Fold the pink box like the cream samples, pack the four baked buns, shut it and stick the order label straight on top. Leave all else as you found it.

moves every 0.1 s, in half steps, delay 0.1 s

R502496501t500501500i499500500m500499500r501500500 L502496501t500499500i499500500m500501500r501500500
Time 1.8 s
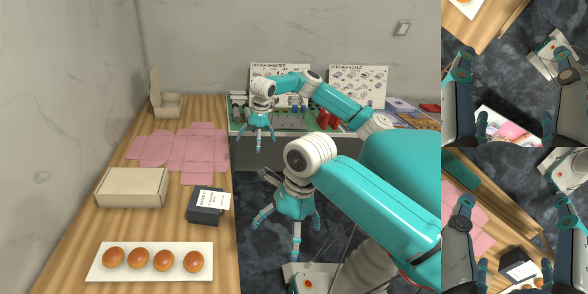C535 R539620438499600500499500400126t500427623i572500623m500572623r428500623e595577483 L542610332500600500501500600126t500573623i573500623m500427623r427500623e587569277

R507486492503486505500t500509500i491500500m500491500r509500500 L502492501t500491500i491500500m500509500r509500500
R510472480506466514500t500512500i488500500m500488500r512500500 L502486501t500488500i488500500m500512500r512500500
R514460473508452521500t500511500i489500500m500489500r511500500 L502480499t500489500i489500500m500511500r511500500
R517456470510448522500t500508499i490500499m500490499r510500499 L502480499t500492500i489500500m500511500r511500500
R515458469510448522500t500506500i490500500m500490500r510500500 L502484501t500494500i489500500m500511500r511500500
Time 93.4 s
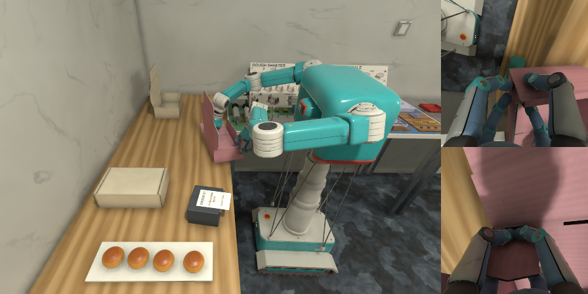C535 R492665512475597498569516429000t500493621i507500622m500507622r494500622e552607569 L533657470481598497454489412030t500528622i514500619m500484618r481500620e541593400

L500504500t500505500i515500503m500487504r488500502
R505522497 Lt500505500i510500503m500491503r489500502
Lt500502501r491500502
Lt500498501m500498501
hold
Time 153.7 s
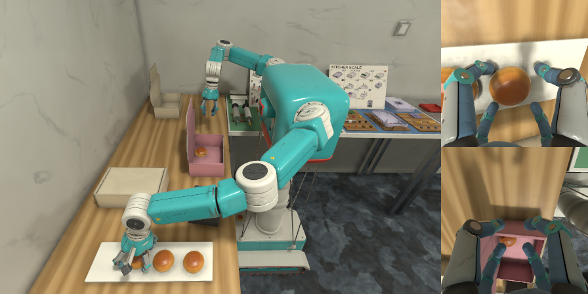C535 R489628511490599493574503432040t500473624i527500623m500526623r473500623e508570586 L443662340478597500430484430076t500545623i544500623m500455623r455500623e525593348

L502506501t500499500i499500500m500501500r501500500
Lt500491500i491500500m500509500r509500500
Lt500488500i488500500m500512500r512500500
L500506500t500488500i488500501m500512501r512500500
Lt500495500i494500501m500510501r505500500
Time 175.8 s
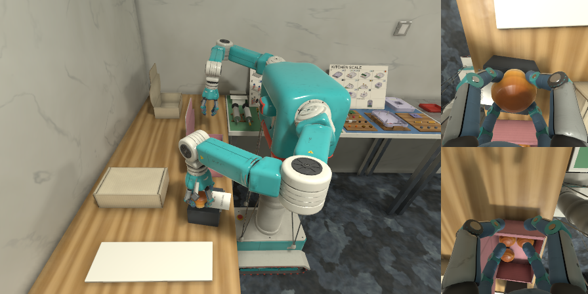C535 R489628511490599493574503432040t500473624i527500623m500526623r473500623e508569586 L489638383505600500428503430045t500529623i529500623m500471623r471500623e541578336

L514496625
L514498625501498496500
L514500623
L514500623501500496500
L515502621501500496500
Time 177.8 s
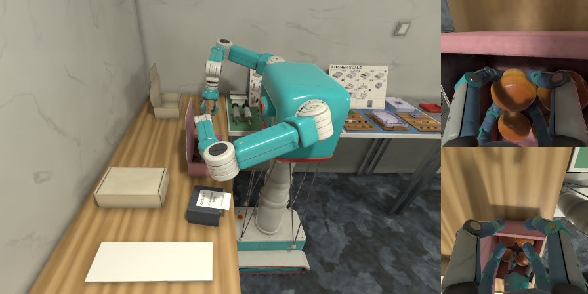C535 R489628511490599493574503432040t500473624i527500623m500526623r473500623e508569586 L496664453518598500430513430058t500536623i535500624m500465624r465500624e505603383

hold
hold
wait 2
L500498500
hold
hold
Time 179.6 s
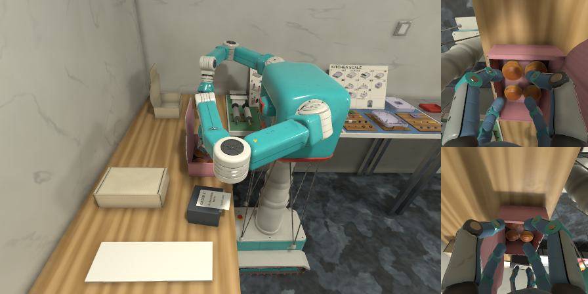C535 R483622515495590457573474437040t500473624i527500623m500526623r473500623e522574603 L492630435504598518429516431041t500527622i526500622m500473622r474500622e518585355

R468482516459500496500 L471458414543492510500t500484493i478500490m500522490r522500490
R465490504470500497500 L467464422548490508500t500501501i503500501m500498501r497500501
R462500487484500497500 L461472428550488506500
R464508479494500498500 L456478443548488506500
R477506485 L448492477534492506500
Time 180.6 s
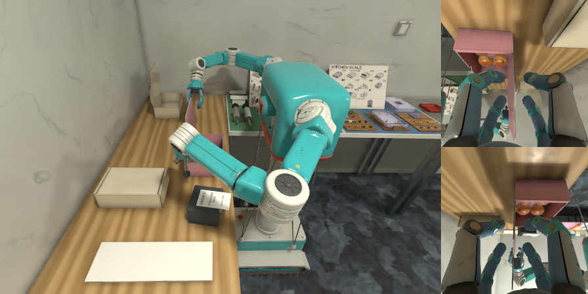C535 R471620514497574433572455447040t500473624i527500623m500526623r473500623e522582604 L473621415489574567434545440039t500526623i526500623m500474623r473500623e538591338

hold
R498498499 L498498499 B499500500
R496496499 L496496499 B497500500
R492496498 L494496498 B495500499
R488496499 L490496499 B494500499
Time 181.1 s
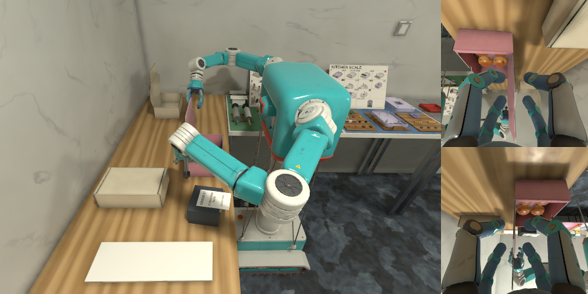C535 R471620514497574433572455447040t500473624i527500623m500526623r473500623e522582603 L473621415489574567434545439039t500526623i526500623m500474623r473500623e539591338

R485498500 L485498500 B492500498
R482498499 L482498499 B490500497
R480496498e487500488 L480496498 B488500497
R475496499e487498488 L478496498e482498511 B487500496
R474496497e486502485 L476496497 B486500496
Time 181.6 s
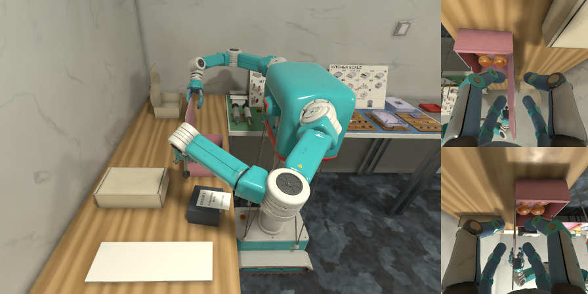C535 R471620514497574433572455447040t500473624i527500623m500526623r473500623e525583600 L473621415490574567434545440039t500526623i526500623m500474623r473500623e540591341

R472496496e484506483 L473498498 B485500496
R470496495499498502500e481504480 L474498497500498500500 B484500497
R468498495 L475496493 B484500497
R468498495 L474498495500498500500 B484499497
R468496495 L470496495 B484499496
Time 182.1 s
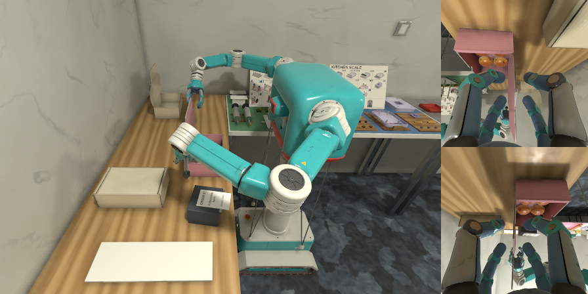C535 R471620514496574433572455447040t500473624i527500623m500526623r473500623e530584596 L473621415490574567434545440039t500526623i526500623m500474623r473500623e542592345

R470496495500498500500 L472498496 B484499496
R472496496 L474496497 B485499496
R472496496 L476496497500498500500 B486499496
R474498497 L478498498 B486499495
R476498497 L480498496 B487499495
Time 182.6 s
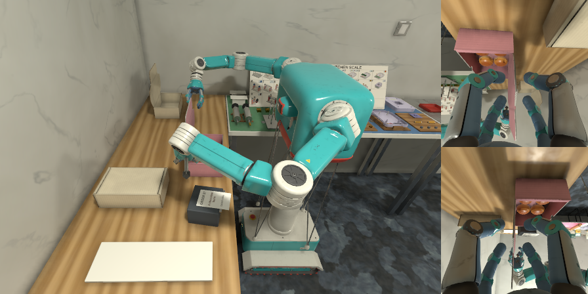C535 R471620514497574433572455447040t500473624i527500623m500526623r473500623e534585590 L473621415490574567435545440039t500526623i526500623m500474623r473500623e545593350

R482496497 L484496497 B489499496
R482496497 L484496497 B491499496
R484498497500498500500 L488498497500498500500 B493499496
R488498497 L492498498 B495499497
R497496497 L497496497 B496499498
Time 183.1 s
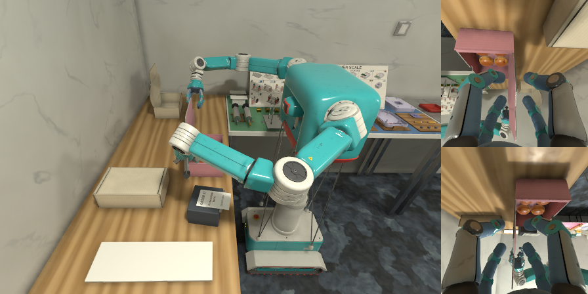C535 R471621514497574433572455447040t500473624i527500623m500526623r473500623e536586586 L473621415490574567435545440039t500526623i526500623m500474623r473500623e546593353

R499496498 L501496496
R499498498
R499498498 L501498496
R501496496 L503498497
R503496497 L505496497
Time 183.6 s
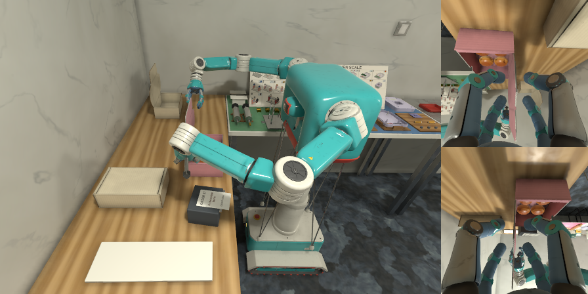C535 R471620514497574433572455447040t500473624i527500623m500526623r473500623e536586585 L474621415490574567434545440039t500526623i526500623m500474623r473500623e546593353

hold
L501498498500498500500
R502498501500498500500
hold
L504496501
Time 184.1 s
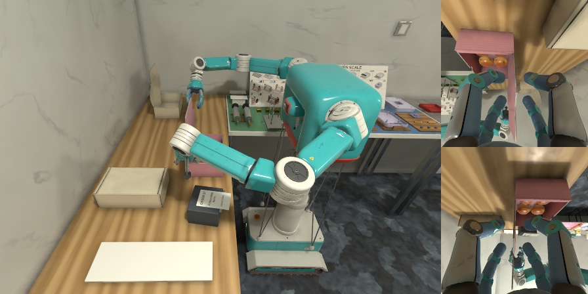C535 R471621513497574433572455447040t500473624i527500623m500526623r473500623e536586584 L474621414489574567435545439039t500526623i526500623m500474623r473500623e546593353

R502500499 L501498502 B500500500
R505522483500502500500 L496522520500502500500
R506548464 L491550545
R504556457501502498500 L491556552501502498500
R500544463t500504500i498500500m500498500r502500500 L494546542t500498500i497500500m500502500r502500500
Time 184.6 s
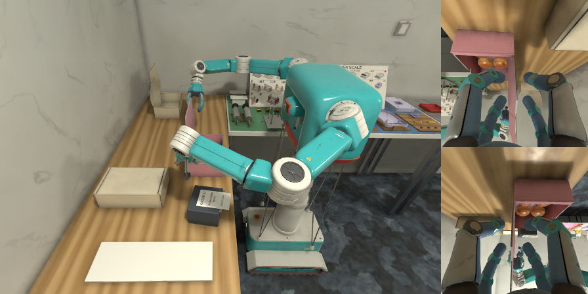C535 R472628508497574433571455447040t500473624i527500623m500526623r473500623e535590582 L472628420490574567434546440039t500526623i526500623m500474623r473500623e544598357

R502522478t500506500i495500500m500495500r504500500 L499524525t500495500i494500500m500505500r505500500
R502506492r504500500
R502498499t500506499i495500500m500495500r504500500 Lt500495500i494500500m500505500r505500500
Rt500506500i495500500m500495500r504500500 Lt500495500i494500500m500505500r505500500
Rt500505500i495500500m500495500r504500500 L502498499t500495500i494500500m500505500r505500500
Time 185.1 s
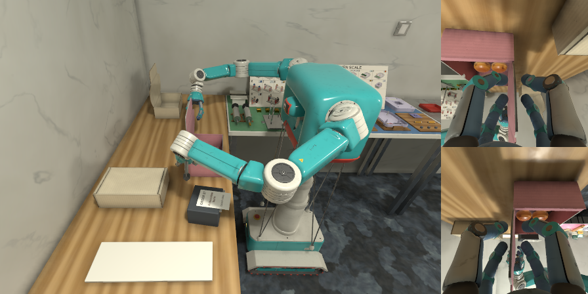C535 R472633504497574433571455446028t500480623i522500623m500521623r477500623e534592580 L472633425491574567434546440029t500521623i520500624m500479623r478500623e543599359

Rt500505500i495500500m500495500r504500500 Lt500495500i494500500m500505500r505500500
Rt500505500i495500500m500495500r505500500 Lt500495500i494500500m500505500r505500500
Rt500505500i495500500m500495500r505500500 Lt500495500i494500500m500505500r505500500
Rt500506500i495500500m500495500r505500500 Lt500495500i494500499m500505500r505500500
Rt500500499i495500500m500494500r505500500 Lt500495500i493500499m500505500r505500500
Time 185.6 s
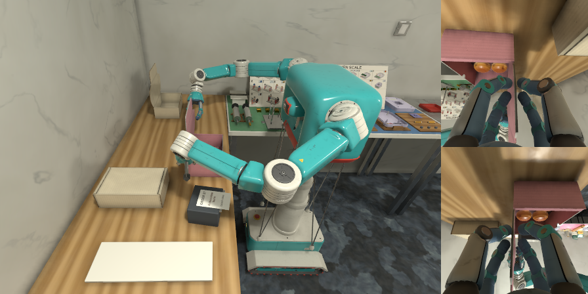C535 R472633504497574433571455446014t500487624i515500623m500515623r483500623e534592580 L472633425491574567434546440014t500513623i512500624m500486623r485500623e543600359

Ri495500500m500494500r505500500 Lt500495500i494500500m500505500r505500500
Ri495500500m500494500r505500500 Lt500500499i499500500m500506500r506500500
Rt500499500i494500500m500494499r505500500 Lt500501499m500506499r506500499
Ri494500500m500493500r503500500 Lt500499499i498500498m500503499r502500499
Ri497500498m500496498r503500498 Lt500488495i483500491m500512492r513500492
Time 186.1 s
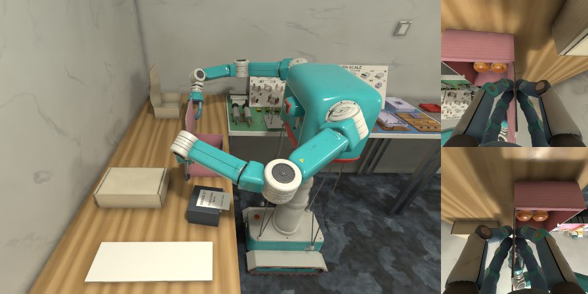C535 R472632504497574433571455446008t500487623i509500624m500508624r488500624e534592580 L472633425491574567434546440007t500511623i510500624m500491624r490500624e543600359

Rt500508496i486500491m500485491r515500492 Lt500479488i470500479m500525481r526500480
Rt500518489i473500478m500472477r528500480 Lt500473480i462500466m500534468r536500467
Rt500524482i465500467m500464465r536500468 Lr534500469
R509498498499516502500t500521484r534500469 L508496500499486502500r533500470
R518498497499534502500t500520485m500466467e521488542 L516496503499468502500t500476481i464500467
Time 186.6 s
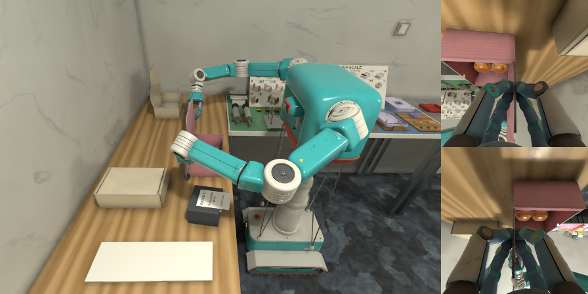C535 R472633504496574433570455445001t500491621i506500622m500506623r491500622e535592581 L472633425490574567435546440001t500507622i507500623m500493622r492500622e544600358

R526498497500544500500e524474547 L524496505500458500500
R526498495500548500500t500519486e522470540 L523496507502456501500
R524500495500548500500 L521498508502456501500
R523498492498548499500 L520498510502456501500
R522500490498548499500 L519496512502456501500
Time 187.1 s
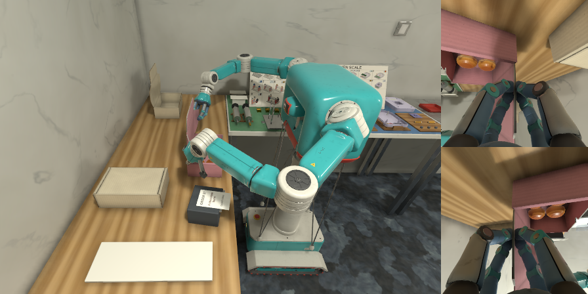C535 R477633503469574440543454422001t500491621i506500622m500506623r491500622e540585591 L476634426465574558462546420001t500507622i507500623m500493622r492500622e551597349

R520500487500548500500 L519496512502456499500
R520500487500548500500 L519496514502456499500
R517500484500548500500 L517498513502456501500
R515500484498550501500 L514498515502454501500
R511500482498550501500 L512498516502454501500
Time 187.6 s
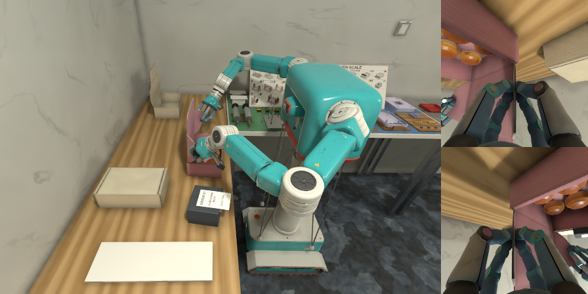C535 R482633499447573457507453412001t500491621i506500622m500506623r491500622e538585588 L481634430445573542495547412001t500507622i507500623m500493622r492500622e552598349

R509498482500550500500 L510496517502454501500
R509498482500550500500i467501469r533501470 L510496517502454501500
R508498481500550500500i467501469r533501470 L508496517502454501500e466516544
R506498481500548500500i467501469r533501470 L505496518502456499500
R504498480500548500500i467501468r533502470 L503496518502454499500
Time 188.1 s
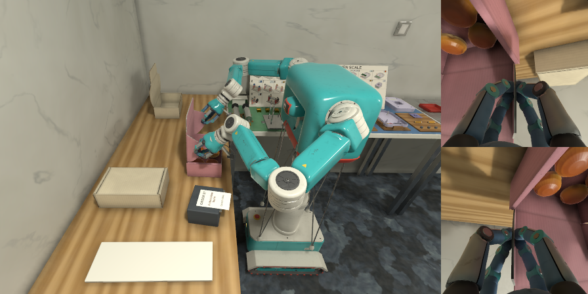C535 R484633495433572483469452418001t500491621i506500622m500506623r491500622e531591574 L483634434433572518530549418002t500507622i506500623m500493622r493500622e544604359

R504498480499550502500i467502469r533502470 L503498518502454501500
R505502483498546508500t500519487i467502469r533502470 L508500517502460507500
R510506486500538515500i467502469r533502470 L513506512502466515500
R519516493500524527500i467502469r533502470 L519516506502476528500
R525524501500510542500t500519486i467502468r533502470e502526480 L525522499501490540500
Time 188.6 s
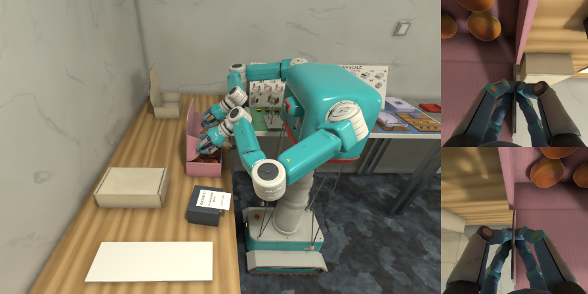C535 R485634490426566507446446436001t500491621i506500622m500506623r491500622e528596558 L484635439425566496552554434002t500507622i506500623m500493622r493500622e539611371

R526526505502500542500i467502468r533502470 L526524495498500541500
R521526508506494537500i467502468r533502470 L521524492497504539500
R516524511507492533500i467502468r533502470 L517522490496508534500
R516524511506492531500t500516489i470502474m500469473r530502476 L515520490495508530500
R510516509503496520500t500507496i486501491m500485491r514501492 L511514491496504520500m501534469r533500471
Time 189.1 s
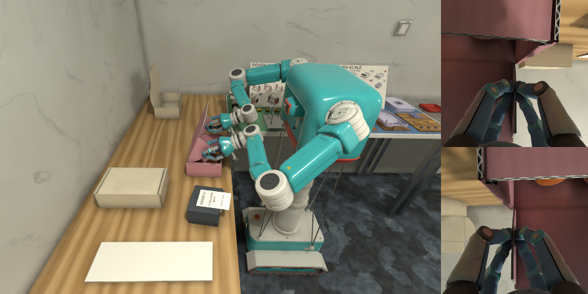C535 R490639490407537505470432433001t500491621i506500622m500506623r491500622e529602557 L489640438407537498528568432002t500507622i506500623m500493622r493500622e546619366

R505508506502500507500t500499500i501500500m500501500r499500500 L506506495
Rt500498500i502500500m500502500r498500500 L501500496499500502500
R501502502t500497500i503500500m500502500r497500500 Lm501534468
Rt500496499i503500499m500503499r497500499 Lm501534468
Rt500491501i511500500m500511499r492500500 Lm501534468
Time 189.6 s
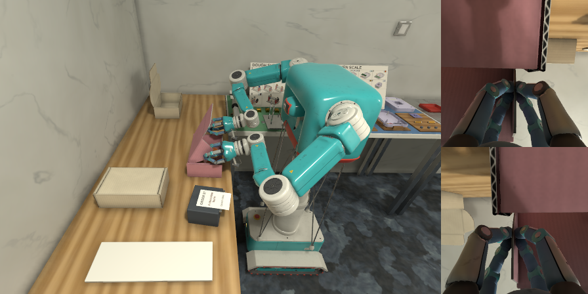C535 R491641491405531504475431432009t500488621i509500623m500510624r489500623e529603557 L490642437405531500523568431001t500507622i507500623m500493622r493500622e547620365

Rt500491501i512500500m500511498 Lm501534468
Rt500495502m500511499 Lm501534468
Rt500500501i504500501m500504500 Lm501534468
Rt500501501m500500501 Lm501534468
Lt501476482m501534468
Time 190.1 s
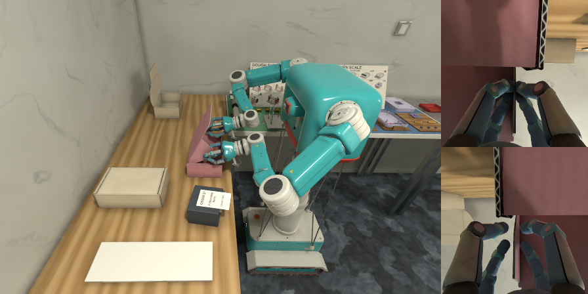C535 R491641491405531504474432432027t500481623i520500623m500521623r481500623e529603557 L490642437405532500523568431001t500507622i507500623m500493622r493500622e547620365

Ri499500500 Lt501476482m501534468
Lt501476482m502534468
Lt501476482m502534468
R504496501t500497500i502500500m500502500r497500500 Lt501476482m502534468
R524490503502496501500t500496500i504500500m500504500r495500500 Lt501476482m502534468
R550480506506490500500t500498500i503500500m500502500r497500500 Lt501476482m502534468
R554478509518486495500t500491500i510500500m500509500r490500500e495476509 Lt501476482m502534468
R540480514529484488500t500485500i516500500m500515500r484500500e493462510 Lt501476482m502534468
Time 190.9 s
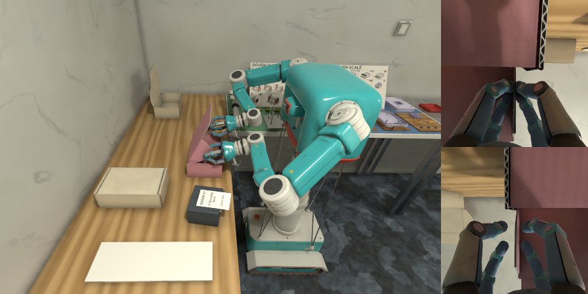C535 R498639492405532500478434428032t500477623i523500623m500523623r478500623e529601559 L490642437405532500523568431001t500507622i507500623m500493622r492500622e547620365

R523484515539482482500i514500500e492452512 Lt501476482m502534468
R513486518546480478500e492442512 Lt501476482m502534468
R509486519550480477500r496500500e493436510 Lt501476482m502534468
R507486519551480475500 Lt501476482m502534468
R507486519551480475500 Lt501476482m502534468
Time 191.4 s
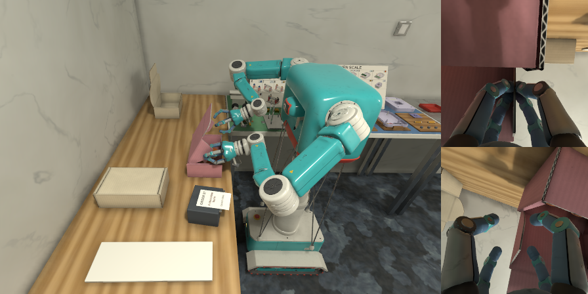C535 R503636496412548500484472405061t500463623i537500623m500537623r463500623e527585562 L490642437405532500523568431001t500507622i507500623m500493622r493500622e547620365

R507488519551480475500m500501500 Lt501476482m502534468
R508486517551480475500 Lt501476482m502534468
R506486516551480475500 Lt501476482m502534468
R506488516549480475500 Lt501477482m502534468
R508488517549480475500e502450486 Lt501477482m502534468
